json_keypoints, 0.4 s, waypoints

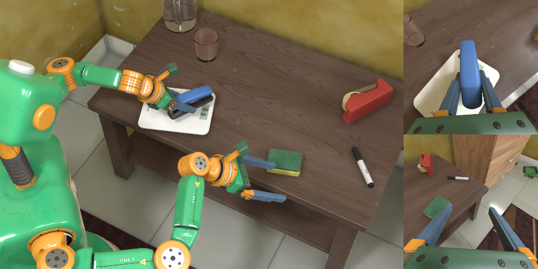R 576 -85 538, 81 -11 -57, -14 -99 -1, 80. L 475 265 467, 63 12 -76, 18 -98 1, 34. Camera 213 -711 1683, 17 57 -80, 94 -33 -3
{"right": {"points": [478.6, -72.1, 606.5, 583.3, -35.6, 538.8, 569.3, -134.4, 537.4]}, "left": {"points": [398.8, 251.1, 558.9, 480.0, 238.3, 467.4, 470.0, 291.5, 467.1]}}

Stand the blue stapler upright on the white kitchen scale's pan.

{"right": {"points": [478.4, -72.2, 606.8, 583.2, -35.7, 539.0, 569.0, -134.5, 537.6]}, "left": {"points": [357.6, 289.2, 536.6, 434.8, 294.0, 444.4, 431.0, 313.6, 444.4]}}
